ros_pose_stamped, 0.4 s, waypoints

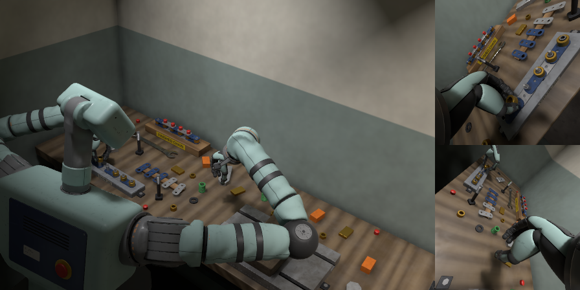R 472 -185 126, 0 0 -100, 58 81 0, 26, tips 13 20 104, 17 59 105, 4 58 105. L 448 255 54, -16 6 -98, -92 36 17, 14, tips 12 -25 105, 18 -52 105, 3 -52 105. Base. Camera -497 -643 942, 75 37 -55, 46 -89 4
right_pose: {position: {x: 0.4720, y: -0.1849, z: 0.1261}, orientation: {x: 0.305, y: 0.952, z: 0.000, w: 0.001}}
right_gripper: {position: 0.0259}
right_thumb: {thumb_x: 0.0125, thumb_y: 0.0199, thumb_z: 0.1044}
right_index: {index_x: 0.0173, index_y: 0.0588, index_z: 0.1052}
right_middle: {middle_x: 0.0037, middle_y: 0.0581, middle_z: 0.1049}
left_pose: {position: {x: 0.4483, y: 0.2549, z: 0.0537}, orientation: {x: 0.563, y: -0.822, z: -0.071, w: 0.051}}
left_gripper: {position: 0.0143}
left_thumb: {thumb_x: 0.0123, thumb_y: -0.0253, thumb_z: 0.1047}
left_index: {index_x: 0.0180, index_y: -0.0521, index_z: 0.1052}
left_middle: {middle_x: 0.0030, middle_y: -0.0524, middle_z: 0.1053}
base: {forward: 0.0000, left: 0.0000, turn_left: 0.000}

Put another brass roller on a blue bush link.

right_pose: {position: {x: 0.4719, y: -0.1849, z: 0.1261}, orientation: {x: 0.305, y: 0.952, z: 0.001, w: 0.001}}
right_gripper: {position: 0.0258}
right_thumb: {thumb_x: 0.0124, thumb_y: 0.0201, thumb_z: 0.1044}
left_pose: {position: {x: 0.4460, y: 0.2552, z: 0.0513}, orientation: {x: 0.563, y: -0.822, z: -0.071, w: 0.051}}
left_gripper: {position: 0.0004}
left_thumb: {thumb_x: 0.0131, thumb_y: -0.0326, thumb_z: 0.1032}
left_index: {index_x: 0.0172, index_y: -0.0468, index_z: 0.1042}
left_middle: {middle_x: 0.0035, middle_y: -0.0495, middle_z: 0.1044}
base: {forward: -0.0001, left: 0.0000, turn_left: 0.000}
